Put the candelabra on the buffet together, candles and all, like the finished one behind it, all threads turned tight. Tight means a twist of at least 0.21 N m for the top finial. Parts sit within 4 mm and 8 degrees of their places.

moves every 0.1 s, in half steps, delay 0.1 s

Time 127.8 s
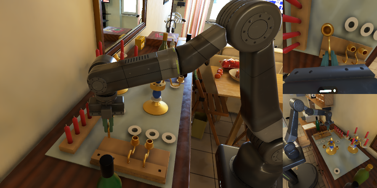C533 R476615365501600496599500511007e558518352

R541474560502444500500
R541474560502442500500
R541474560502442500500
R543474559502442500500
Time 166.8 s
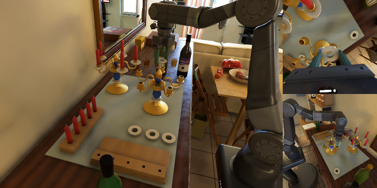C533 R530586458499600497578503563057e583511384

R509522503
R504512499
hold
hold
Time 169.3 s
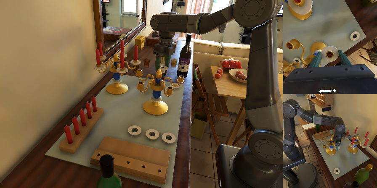C533 R532596459499600498578502563057e583512386

R502508498
R502506498
hold
R502500498
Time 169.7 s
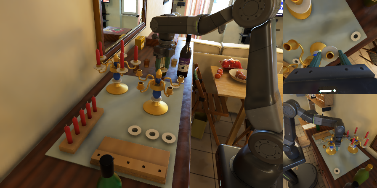C533 R532598459499600498578502563057e582512386

hold
hold
hold
R501498496500500500512
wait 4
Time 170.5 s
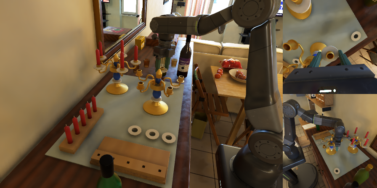C533 R532599459499600498578502563057e582512387

hold
R502492498
R504480497
R506462501
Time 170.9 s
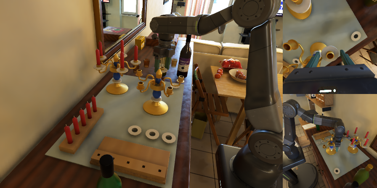C533 R532598459499600498578502563069e582512386

R509442507
R519442517500500500503
R531458529
R544482545
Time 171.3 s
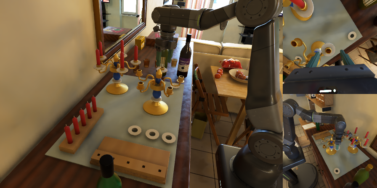C533 R533589460499600498578502563069e584511386

R557506559502500498500
R567528569
R572544575504500499500
R567562569
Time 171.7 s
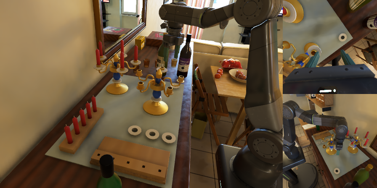C533 R545589473499600498578501563072e586513392

R556580555
R539594538502500498500
R524606522
R512608510
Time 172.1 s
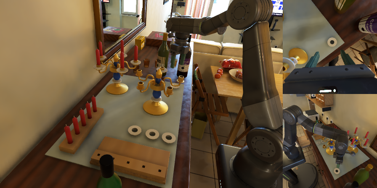C533 R557603486500600499578501563072e587518403

R504600501
R502578498
R501556496
R502534498
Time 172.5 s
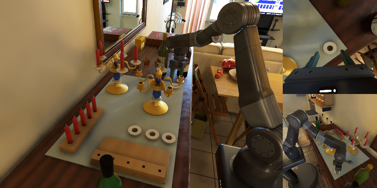C533 R559626488501600499578500563072e583524410

R502516498
R502506498
hold
hold
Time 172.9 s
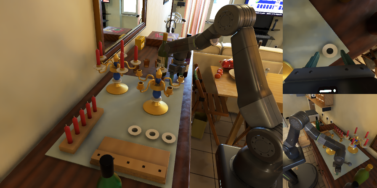C533 R559633488500600500578500563072e582526412

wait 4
R502508498
R502518498500500502500
R502524498
R502522498
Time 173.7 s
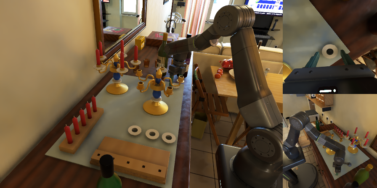C533 R559635488500600500578500563072e582526413

R502516498
R500508498
hold
hold
